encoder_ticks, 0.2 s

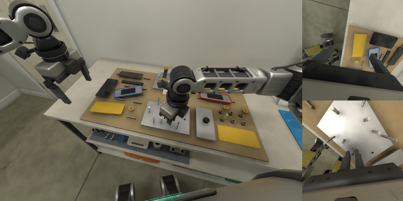R joints 71 44 -87 123 73 -89 42, 338 -134 68, 0 0 -100, 60 -80 0, 15. L joints 87 45 -78 100 89 -100 -58, 454 197 192, 0 0 -100, 92 -39 0, 110. Torso joints 368. Base. Head -10 50. Camera 116 -13 477, 63 -11 -77, -17 -99 0
2852,2547,1062,3451,2878,1034,2526,15,3033,2556,1160,3188,3060,911,1389,110,368,0,0,2048,1938,2616

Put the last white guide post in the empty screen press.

2904,2554,1083,3470,2941,1006,2534,15,3034,2556,1160,3188,3062,910,1389,110,367,0,0,2048,1938,2616
